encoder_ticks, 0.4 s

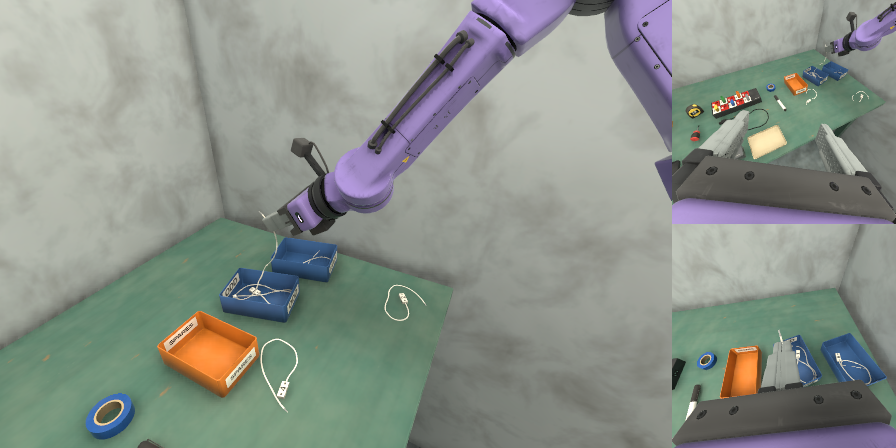R joints 158 32 -25 112 15 30 136, 534 -581 240, 66 -51 -55, -59 -81 4, 0. L joints 127 51 71 121 101 34 -15, 488 5 402, 40 -75 -52, -92 -35 -19, 94. Torso joints 778. Camera 516 -59 540, -16 -85 -51, -98 18 0
3846,2415,1762,3320,2217,2394,3591,0,3491,2630,2853,3420,3192,2433,1873,94,778

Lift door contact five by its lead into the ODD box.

3928,2426,1701,3482,2123,2513,3581,0,3491,2629,2853,3419,3192,2433,1874,94,778
